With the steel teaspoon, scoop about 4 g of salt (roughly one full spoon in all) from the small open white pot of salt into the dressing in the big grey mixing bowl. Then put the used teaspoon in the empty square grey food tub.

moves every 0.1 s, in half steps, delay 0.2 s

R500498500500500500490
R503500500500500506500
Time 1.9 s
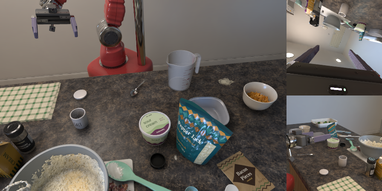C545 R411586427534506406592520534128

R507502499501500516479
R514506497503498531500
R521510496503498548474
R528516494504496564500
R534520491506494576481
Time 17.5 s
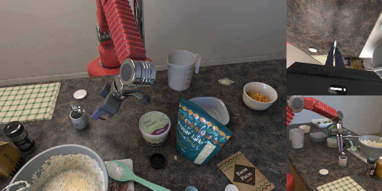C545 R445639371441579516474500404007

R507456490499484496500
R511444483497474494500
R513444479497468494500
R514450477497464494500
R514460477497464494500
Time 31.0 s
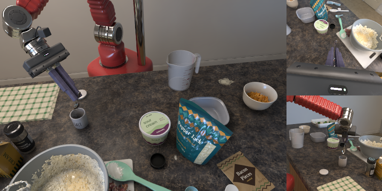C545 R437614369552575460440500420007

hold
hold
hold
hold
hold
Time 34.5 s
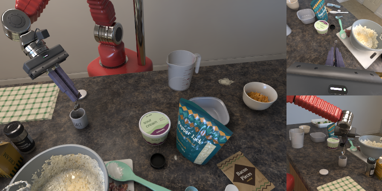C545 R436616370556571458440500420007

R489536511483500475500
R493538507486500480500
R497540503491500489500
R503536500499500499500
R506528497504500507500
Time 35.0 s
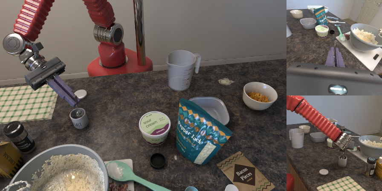C545 R432625373569551448440500420007

R507518496511500517500
R508508494517500523500
R510504493521500527500
R508506494520500528500
R507508496520500528500
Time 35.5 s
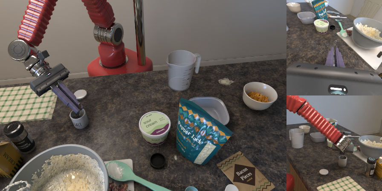C545 R433632372564560452440500420007

R504510496518500527500
R501510496518500527500
R501508499521500527500
R506504497521500527500
R508498494518500527500
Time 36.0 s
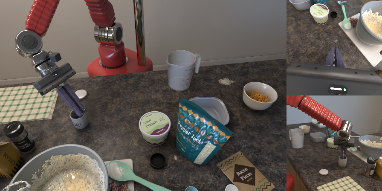C545 R435635370546581465440500420007

R511496491518500527500
R513496490520500528500
R513500490521500527500
R513502490520500525500
R511502491518500527500
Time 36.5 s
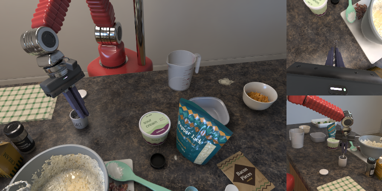C545 R437636369524596482440500420007

R510502493518500527500
R507506493518500527500
R507508493520500528500
R507508496520500528500
R506508497520500525500
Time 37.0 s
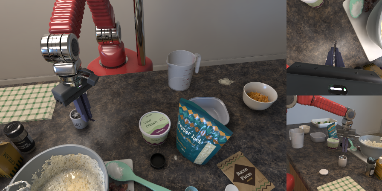C545 R440637366499600500440500420007

R504510499520500525500
R504510499521500527500
R501508499520500528500
R501506499520500528500
R504500499518500527500
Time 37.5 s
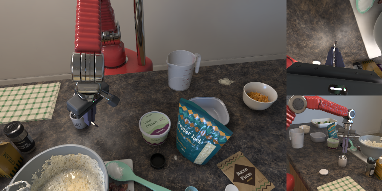C545 R441640365475595519440500420007

R503494500520500525500
R501490499516500521500
R501490499511500517500
hold
hold
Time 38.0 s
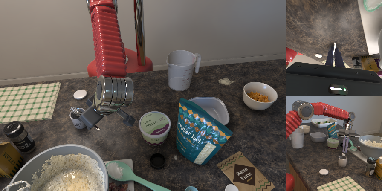C545 R442640365454582535440500420007

hold
hold
hold
hold
hold
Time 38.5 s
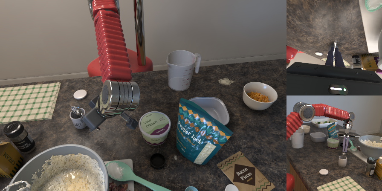C545 R442640365451579537440500420007

hold
hold
hold
hold
hold
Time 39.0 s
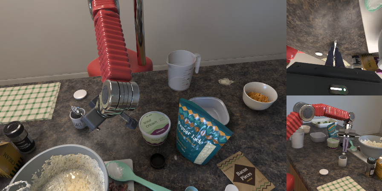C545 R442640365451579537440500420007

hold
hold
hold
hold
hold
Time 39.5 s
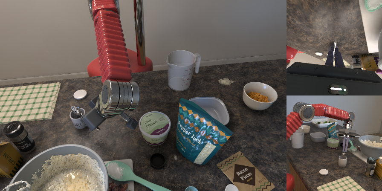C545 R442640365451579537440500420007

hold
R500494500496500493500
R501490499491500486500
R504484499484500479500
R506482497479500473500
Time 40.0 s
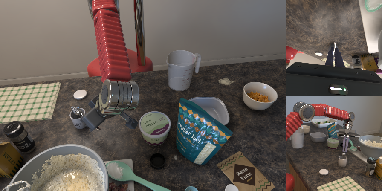C545 R442640365452580536440500420007

R504480499477500469500
R500482500477500469500
R500480503479500470500
R500478503479500470500
R497478503479500470500
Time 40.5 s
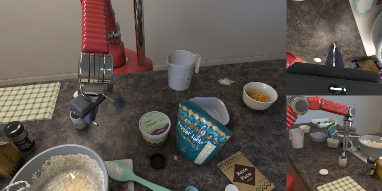C545 R443636364474594520440500420007

R496478504479500470500
R494480506479500470500
R493480507479500470500
R492480509479500470500
R489482509477500472500
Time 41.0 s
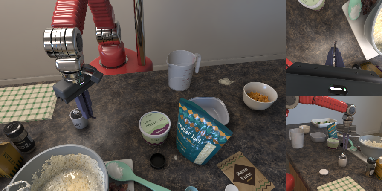C545 R442631365501600500440500420007

R489484509479500473500
R489486509482500476500
R492488509486500480500
R493490507487500482500
R494492506491500486500
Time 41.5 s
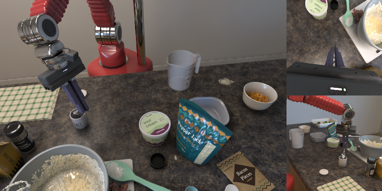C545 R439627367526595480440500420007

R494494506493500490500
hold
R500498500500500500500
R507504496509500511500
R510510493516500521500
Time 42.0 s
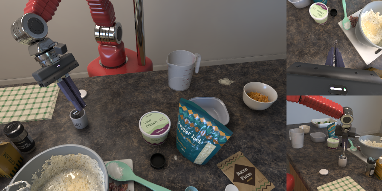C545 R437625368536589472440500420007

R514512491520500525500
R513512490520500525500
R511512491518500527500
R510512493517500525500
R508510494517500525500
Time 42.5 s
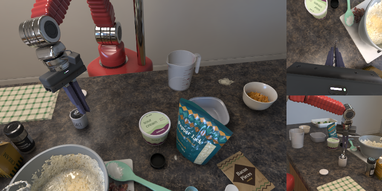C545 R440628366520597485440500420007

R507510493520500525500
R506510494520500525500
R506512497517500525500
R504508499516500521500
R504506499511500514500
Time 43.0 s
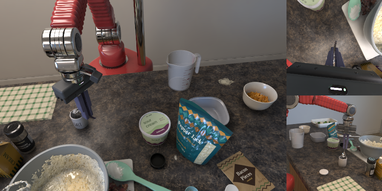C545 R442631365499600501440500420007

R501502499506500508500
hold
hold
hold
hold
